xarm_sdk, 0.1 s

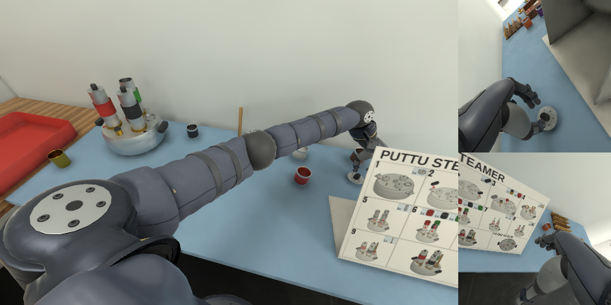R 451 -401 265, 0 0 -100, 100 0 0, 96, tips 15 -12 123, 21 106 124, 4 106 125, -13 107 122, -28 104 102. L 703 -36 62, 0 0 -100, -50 86 0, 28, tips 15 -25 125, 23 -68 125, 7 -68 126, -10 -40 66, -22 -40 59. Base. Head 40 45. Camera 112 52 539, 54 45 -71, 64 -77 0
right.set_servo_cartesian([450.9, -400.7, 264.7, -180.0, 0.0, 90.0])
right.set_gripper_position(850)
right.move_thumb(15.0, -12.0, 123.1)
right.move_index(21.1, 105.6, 124.2)
right.move_middle(4.0, 106.3, 125.3)
right.move_ring(-12.5, 106.7, 121.6)
right.move_little(-28.1, 104.4, 102.2)
left.set_servo_cartesian([703.2, -36.2, 61.8, -179.9, -0.3, -149.8])
left.set_gripper_position(249)
left.move_thumb(14.5, -25.2, 124.5)
left.move_index(23.4, -68.4, 125.4)
left.move_middle(6.6, -68.5, 125.7)
left.move_ring(-10.0, -40.2, 65.8)
left.move_little(-21.8, -39.5, 59.0)
base.move(0.0, 0.0, 0.0)
head.move(40.0, 45.1)

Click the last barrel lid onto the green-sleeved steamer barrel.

right.set_servo_cartesian([451.0, -400.8, 264.6, -180.0, 0.0, 90.0])
right.move_thumb(14.9, -12.0, 123.1)
left.set_servo_cartesian([705.6, -34.4, 51.6, -179.9, -0.3, -149.8])
left.set_gripper_position(259)
left.move_thumb(14.5, -24.3, 124.5)
left.move_index(23.4, -69.4, 125.5)
left.move_middle(6.6, -69.5, 125.7)
left.move_ring(-10.0, -40.1, 64.9)
left.move_little(-21.7, -39.5, 59.1)
base.move(0.0, -0.1, 0.0)
